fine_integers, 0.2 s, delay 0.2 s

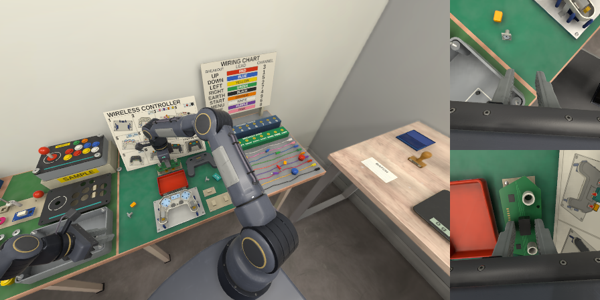R 624 -124 847, 0 0 -100, 97 -25 0, 28. L 418 183 893, 20 -46 -86, -92 -40 1, 30. Base. Camera 37 -46 1528, 53 -40 -75, -60 -80 0
62393,-12437,84693,24854,19210,47,2751,41843,18306,89314,23293,-15231,6226,3010,0,0,0

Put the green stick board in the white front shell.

62395,-12452,84757,24859,19212,38,951,41846,18308,89313,23292,-15229,6224,3010,2,-4,0
